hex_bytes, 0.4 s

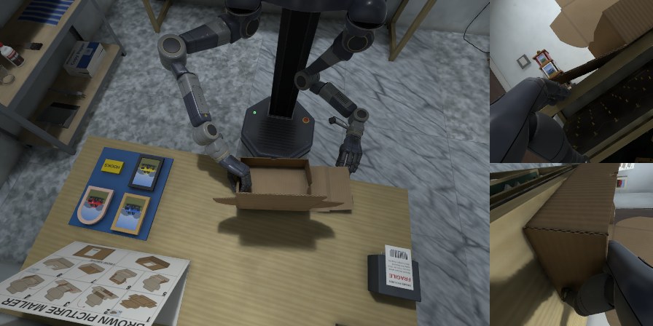R -43 840 248, -6 70 -71, 100 0 -8, 5, tips 15 39 123, 21 58 125, 4 59 124, -13 60 121, -28 59 110. L 369 914 359, -28 63 -72, 23 77 59, 96, tips 15 12 123, 21 -106 124, 4 -107 125, -13 -106 121, -28 -104 102. Base. Camera 1668, -2 92 39, 100 2 0

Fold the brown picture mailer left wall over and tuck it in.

8017FC801800800800FFF8008008008008008008008008008008008008008008007DB71C74E78F8CA8C00008007EC80780180480580081480080C8028017F9800801800800800
